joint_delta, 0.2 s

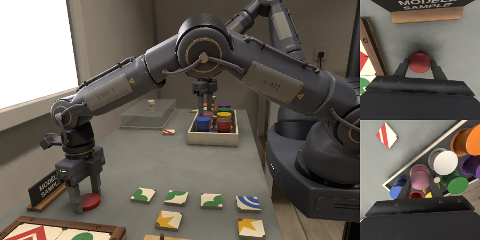R joints 15 18 14 113 -31 53 50, 400 -261 108, 0 0 -100, -53 -85 0, 46. L joints 6 62 -1 51 -21 66 -6, 644 270 13, 0 0 -100, -15 -99 0, 59. Torso joints 457. Base. Camera 320 740 366, 18 -94 -29, -98 -18 -3

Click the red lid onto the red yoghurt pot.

R501511494505491483505500 L495488500502501511501496 B500500500
